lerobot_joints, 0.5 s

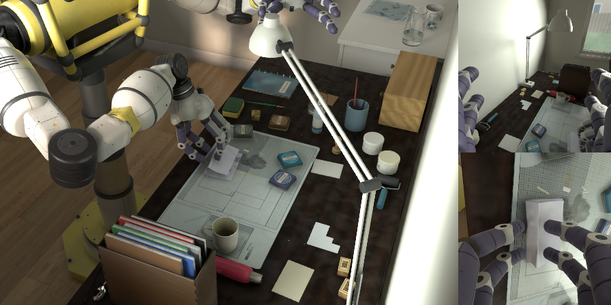R joints 75 15 -91 121 54 -90 82, 529 55 798, 34 14 -93, 86 35 36, 35, tips 29 -31 235, 29 30 235, -29 30 235, -29 -30 235. L joints 12 54 11 126 102 -48 68, 663 349 1210, 61 -79 -7, -79 -61 3, 202, tips 29 117 235, 29 -117 234, -29 -117 234, -29 117 234. Torso joints 610. Camera 1443 -1003 1953, -48 60 -64, 79 61 -1
{"right_j1.pos": 75.1, "right_j2.pos": 15.2, "right_j3.pos": -91.2, "right_j4.pos": 120.7, "right_j5.pos": 53.8, "right_j6.pos": -90.4, "right_j7.pos": 82.5, "right_grip.pos": 17, "right_thumb_x.pos": 29.4, "right_thumb_y.pos": -30.5, "right_thumb_z.pos": 234.7, "right_index_x.pos": 29.5, "right_index_y.pos": 29.7, "right_index_z.pos": 234.6, "right_middle_x.pos": -29.5, "right_middle_y.pos": 29.6, "right_middle_z.pos": 234.6, "right_ring_x.pos": -29.5, "right_ring_y.pos": -29.6, "right_ring_z.pos": 234.5, "left_j1.pos": 12.0, "left_j2.pos": 54.0, "left_j3.pos": 11.1, "left_j4.pos": 126.5, "left_j5.pos": 101.9, "left_j6.pos": -47.6, "left_j7.pos": 68.1, "left_grip.pos": 100, "left_thumb_x.pos": 29.5, "left_thumb_y.pos": 116.9, "left_thumb_z.pos": 234.5, "left_index_x.pos": 29.5, "left_index_y.pos": -116.9, "left_index_z.pos": 234.5, "left_middle_x.pos": -29.5, "left_middle_y.pos": -116.9, "left_middle_z.pos": 234.5, "left_ring_x.pos": -29.5, "left_ring_y.pos": 116.9, "left_ring_z.pos": 234.5, "t1.pos": 609.5}

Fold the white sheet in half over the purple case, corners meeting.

{"right_j1.pos": 77.8, "right_j2.pos": 12.6, "right_j3.pos": -86.0, "right_j4.pos": 110.7, "right_j5.pos": 71.1, "right_j6.pos": -93.1, "right_j7.pos": 74.6, "right_grip.pos": 21, "right_thumb_x.pos": 29.4, "right_thumb_y.pos": -33.6, "right_thumb_z.pos": 234.7, "right_index_x.pos": 29.5, "right_index_y.pos": 33.8, "right_index_z.pos": 234.6, "right_middle_x.pos": -29.5, "right_middle_y.pos": 33.8, "right_middle_z.pos": 234.6, "right_ring_x.pos": -29.5, "right_ring_y.pos": -33.8, "right_ring_z.pos": 234.5, "left_j1.pos": 12.1, "left_j2.pos": 54.0, "left_j3.pos": 11.1, "left_j4.pos": 126.4, "left_j5.pos": 102.0, "left_j6.pos": -47.6, "left_j7.pos": 68.0, "left_grip.pos": 100, "left_thumb_x.pos": 29.5, "left_thumb_y.pos": 116.9, "left_thumb_z.pos": 234.5, "left_index_x.pos": 29.5, "left_index_y.pos": -116.9, "left_index_z.pos": 234.5, "left_middle_x.pos": -29.5, "left_middle_y.pos": -116.9, "left_middle_z.pos": 234.5, "left_ring_x.pos": -29.5, "left_ring_y.pos": 116.9, "left_ring_z.pos": 234.5, "t1.pos": 609.1}
